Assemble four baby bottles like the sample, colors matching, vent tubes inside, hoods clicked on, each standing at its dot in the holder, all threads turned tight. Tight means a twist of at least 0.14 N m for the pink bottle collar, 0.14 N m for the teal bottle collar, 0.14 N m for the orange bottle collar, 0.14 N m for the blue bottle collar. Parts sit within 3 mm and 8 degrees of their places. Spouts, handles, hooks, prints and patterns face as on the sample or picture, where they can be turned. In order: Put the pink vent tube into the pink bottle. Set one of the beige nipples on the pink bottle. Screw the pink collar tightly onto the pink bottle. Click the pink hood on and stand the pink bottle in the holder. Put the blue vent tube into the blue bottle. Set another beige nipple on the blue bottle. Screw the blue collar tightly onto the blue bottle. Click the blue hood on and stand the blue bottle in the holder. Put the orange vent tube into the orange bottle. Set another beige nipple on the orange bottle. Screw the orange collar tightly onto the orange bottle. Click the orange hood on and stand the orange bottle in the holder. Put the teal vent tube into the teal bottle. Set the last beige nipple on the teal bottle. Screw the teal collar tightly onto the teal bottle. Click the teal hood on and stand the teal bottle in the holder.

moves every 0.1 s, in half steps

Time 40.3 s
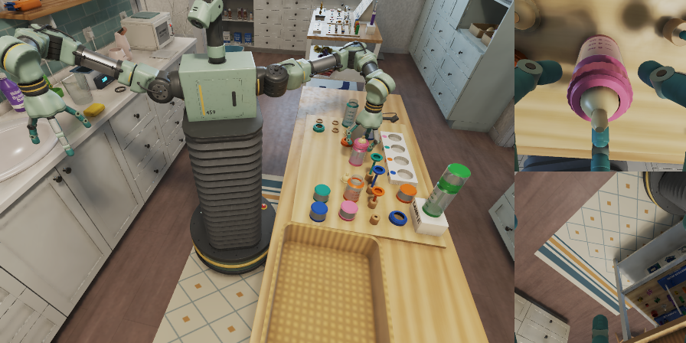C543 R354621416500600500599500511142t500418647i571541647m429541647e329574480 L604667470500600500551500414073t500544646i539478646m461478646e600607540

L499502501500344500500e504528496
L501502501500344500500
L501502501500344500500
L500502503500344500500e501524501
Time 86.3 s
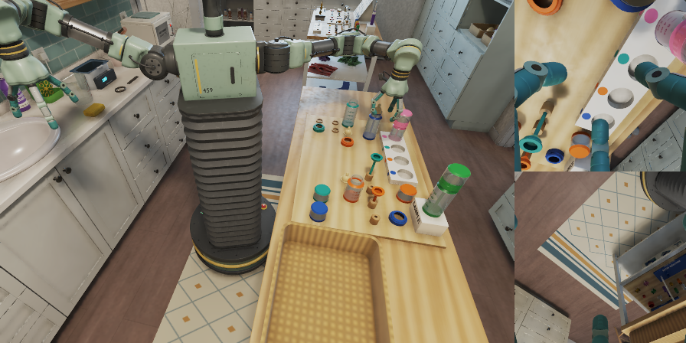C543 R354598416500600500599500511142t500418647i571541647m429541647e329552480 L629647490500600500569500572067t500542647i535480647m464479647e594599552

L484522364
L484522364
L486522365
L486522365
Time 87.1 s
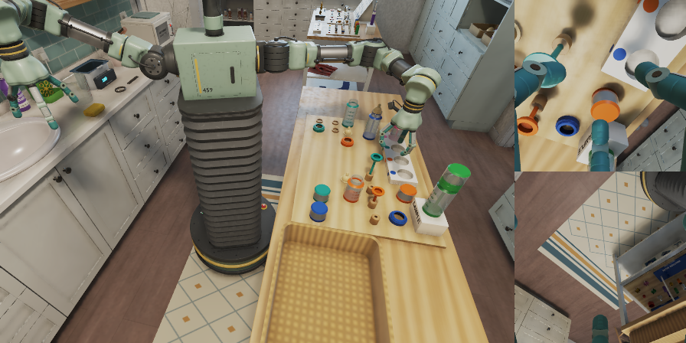C543 R354599415500600500599500511142t500418647i571541647m429541647e329552480 L625654445500600501569500572067t500542647i536479647m464479647e607596515

L484524367
L484524367
L483522365
L484522367e475492360
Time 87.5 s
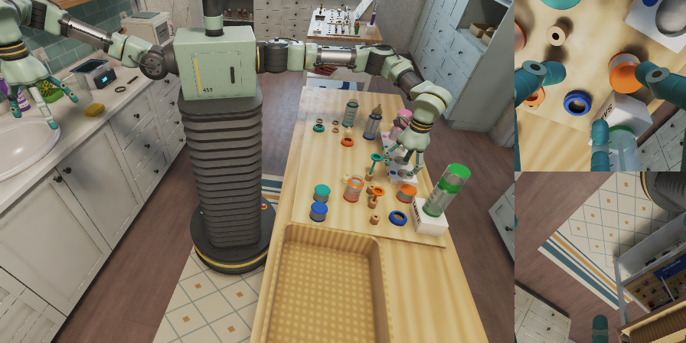C543 R354599415500600500599500511142t500418647i571541647m429541647e329552480 L623658423500600501569500572067t500542647i536479647m464479647e607594494

L484526367e466496357
L487540373e458506362
L487556381
L490582404
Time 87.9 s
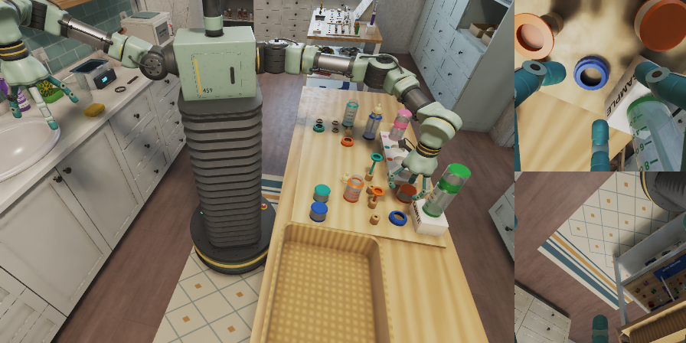C543 R354599415500600500599500511142t500418647i571541647m429541647e329552480 L621665402500600501569500572067t500542647i536479647m464479647e600595470

L491600428
L496602459
L497588480
L500558494
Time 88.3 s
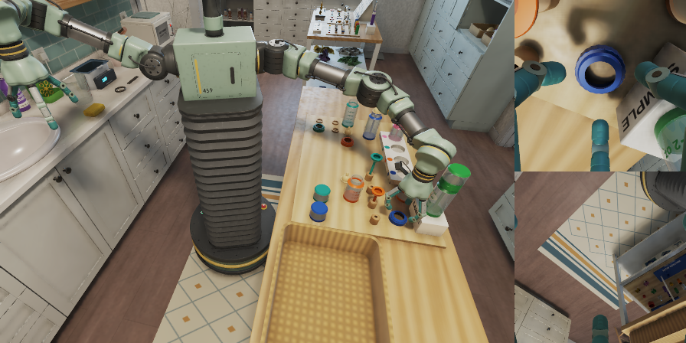C543 R354599415500600500599500511142t500418647i571541647m429541647e329552480 L620679394500600501569500572067t500542647i536479647m464479647e593604457

hold
hold
hold
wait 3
L499500504
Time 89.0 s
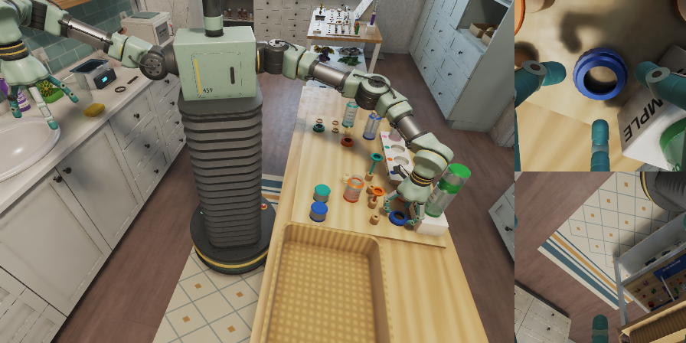C543 R354599415500600500599500511142t500418647i571541647m429541647e329552480 L620683394500600500569500572067t500542647i536479647m464479647e592606456

hold
hold
L500500503
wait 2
L500518503
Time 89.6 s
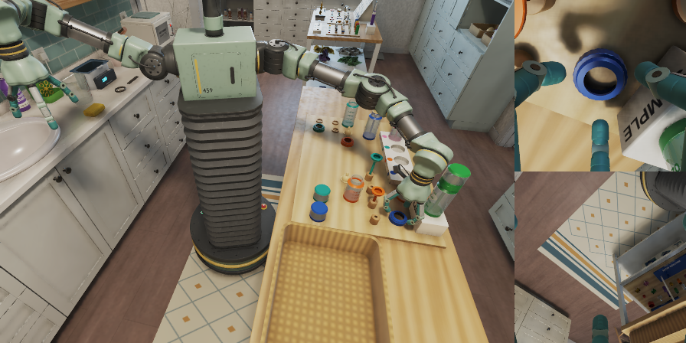C543 R354599415500600500599500511142t500418647i571541647m429541647e329552480 L620682394500600500569500572067t500542647i536479647m464479647e593606457

L500534503
L500546503
L501544501
L499532501
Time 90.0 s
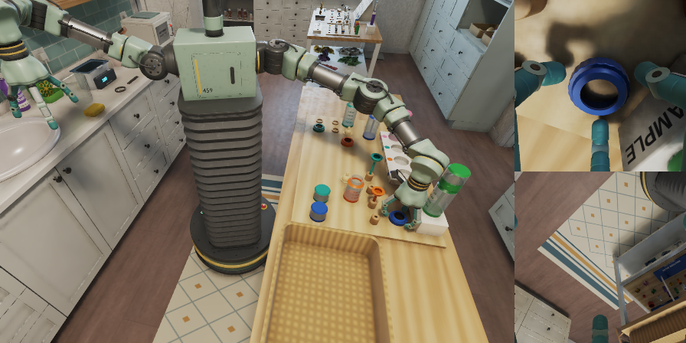C543 R354599415500600500599500511142t500418647i571541647m429541647e329552480 L620688394500600500569500572067t500542647i536479647m464479647e591609455

hold
L500506503
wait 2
Lt500491500i492504500m507504500
Lt500487500i489506500m511506500
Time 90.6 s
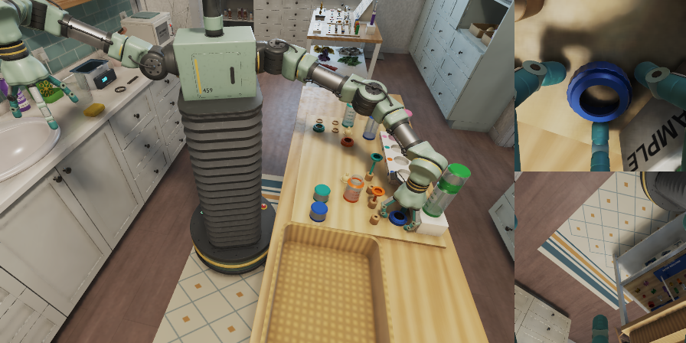C543 R354599415500600500599500511142t500418647i571541647m429541647e329552480 L620690395500600500569500572067t500542647i536479647m464479647e591611455

Lt500488500i489506500m511506500
Lt500496499i496503499m504503499
Lt500489495i486508494m514508494
Lt500481492i476514489m524514489
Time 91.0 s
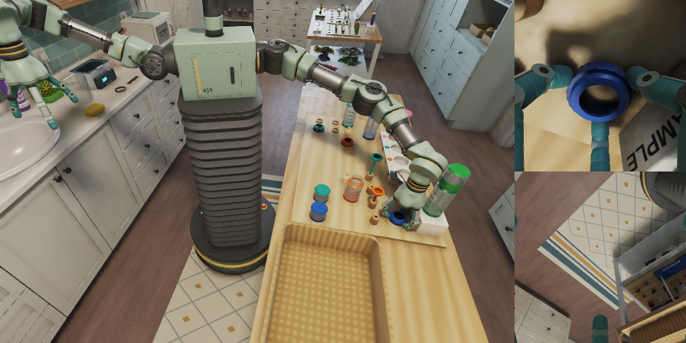C543 R354599415500600500599500511142t500418647i571541647m429541647e329552480 L620690395500600500569500572053t500533647i530483647m470482647e591611455

Lt500477490i472516486m528516486
Lt500479491m527516487
L499484501t500479492i473515487
L499452501
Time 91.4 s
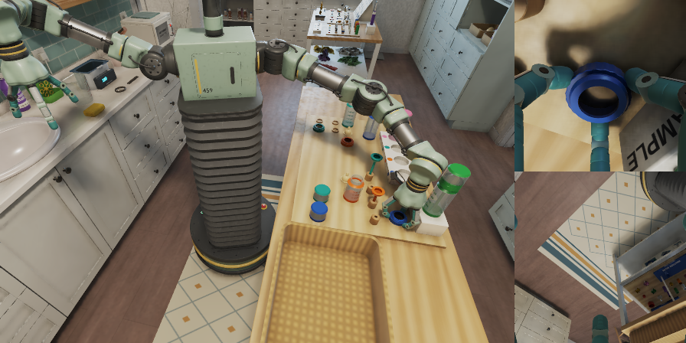C543 R354599415500600500599500511142t500418647i571541647m429541647e329552480 L620689395500600500569500572051t500532646i529483646m470483646e591610455

L500416508
L501388521
L505380545500492500500
L508388574500480500500
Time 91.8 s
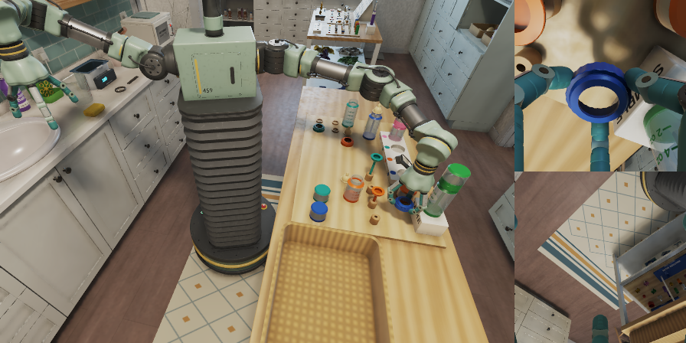C543 R354599415500600500599500511142t500418647i571541647m429541647e329552480 L621672398500600500568500573051t500532646i529483646m470483646e596601462

L510408602501466501500
L511434623501456501500
L513452636501450501500
L513464642500448500500
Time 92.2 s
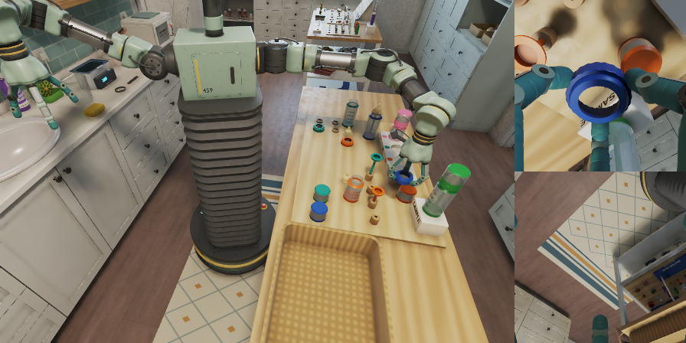C543 R354599415500600500599500511142t500418647i571541647m429541647e329552480 L622660418500600500548500588051t500532646i529483646m470483646e604595482

L514468643500448500500
L514470643500448500500
L514472643501448501500
L513470642501448501500
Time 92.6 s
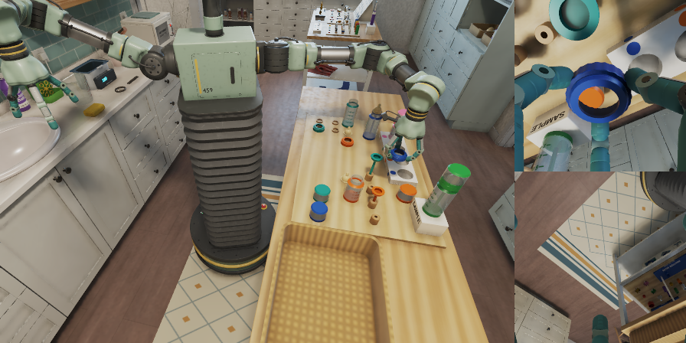C543 R354599415500600500599500511142t500418647i571541647m429541647e329552480 L625655441500600500520500598051t500532646i529483646m470483646e607595506

L511472643501448501500e485522630
L513470644500450500500e480528626
L513472644500450500500e473524624
L514472643500448500500e466520620
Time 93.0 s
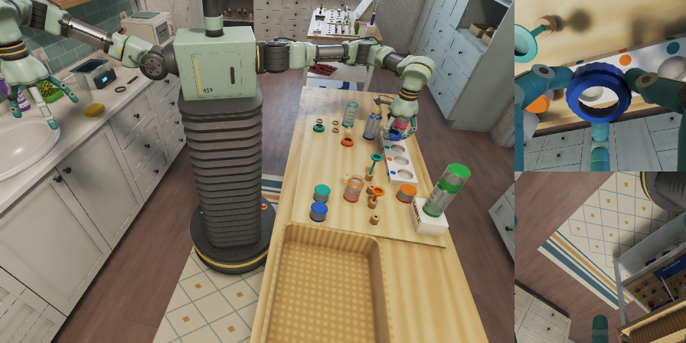C543 R354599415500600500599500511142t500418647i571541647m429541647e329552480 L627650464500600500491500600051t500532646i529483646m470483646e604599528

L514472643501448501500e464512609
L514470643501448501500
L513470642501448501500
L514470643500448500500t500480493i473515487m528515487
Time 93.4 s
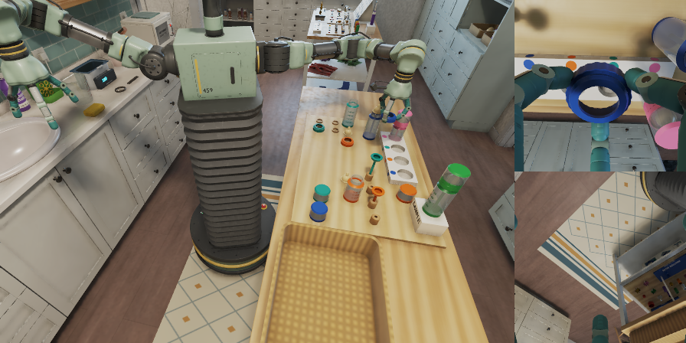C543 R354599416500600500599500511142t500418647i571541647m429541647e329552480 L629645485500600500466500594051t500532646i529483646m470483646e598601546

L514474643500448500500
L514478643501450499500e445496584
L511490629503456500500
L509508606500468500500
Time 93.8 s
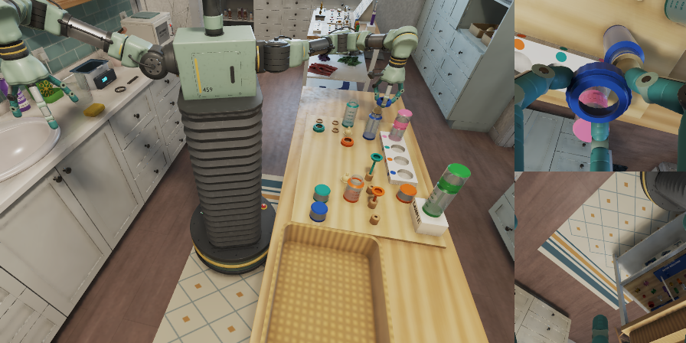C543 R354598416500600500599500511142t500418647i571541647m429541647e329551480 L631641508500600500440500580051t500532646i529483646m471483646e588600561

L506518572500482500500
L504516538500492500500
hold
L500504503
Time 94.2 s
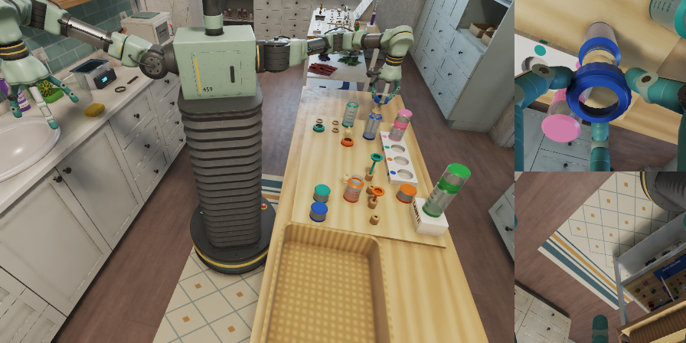C543 R354599416500600500599500511142t500418647i571541647m429541647e328551480 L632643517500600500434500575051t500532646i529483646m471483646e584602566

hold
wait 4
L499504499
hold
hold
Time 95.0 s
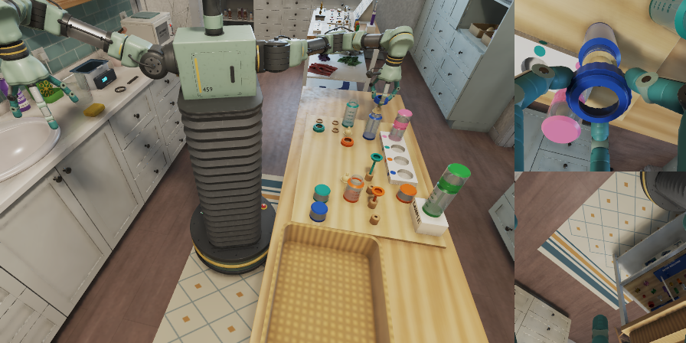C543 R354599416500600500599500511142t500418647i571541647m429541647e328551480 L631644517500600500434500575051t500532646i529483646m471483646e584602566

hold
L499524501
L499546501
L499566501
L500572500
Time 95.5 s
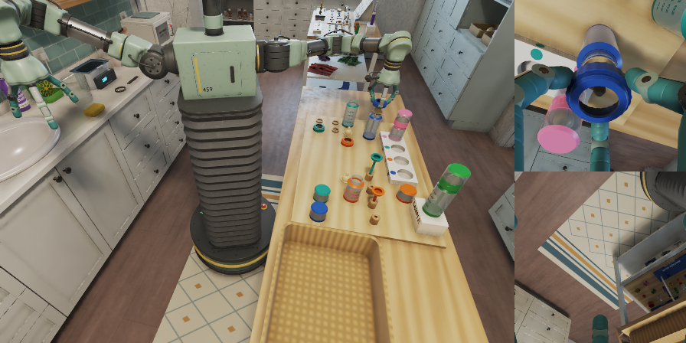C543 R354599416500600500599500511142t500418647i571541647m429541647e328551480 L631649517500600500434500575051t500532646i529483646m471483646e584605566

L499562501
L499548501
L499528501
hold
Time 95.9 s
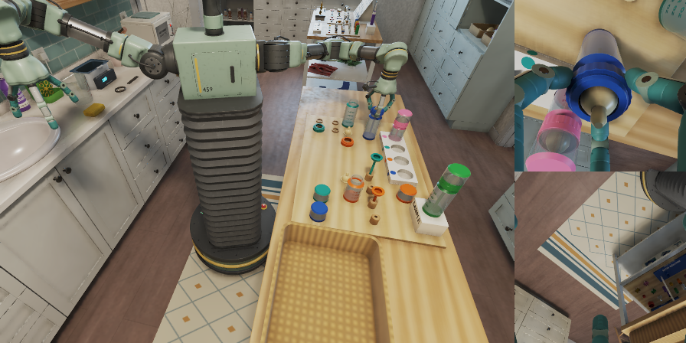C543 R354599416500600500599500511142t500418647i571541647m429541647e328551480 L631658517500600500434500575051t500532646i529483646m471483646e583610566

hold
Li472514487
hold
hold
L501508501500548500500e503492500
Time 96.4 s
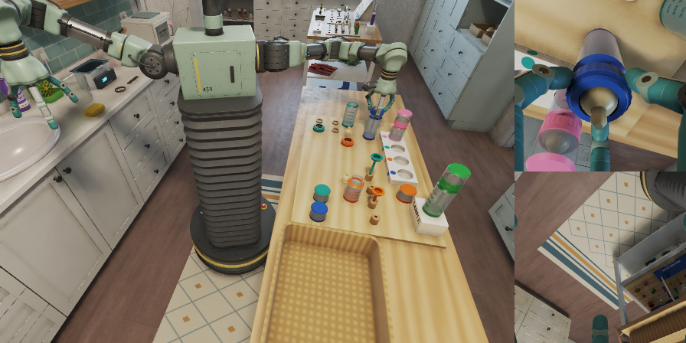C543 R354599416500600500599500511142t500418647i571541647m429541647e328551480 L631658517500600500434500576051t500532646i529483646m470483646e583610566

L503508503501598501500e501478504
L503508503501640501500
L503508503501654501500
L501508501500658500500e500448508
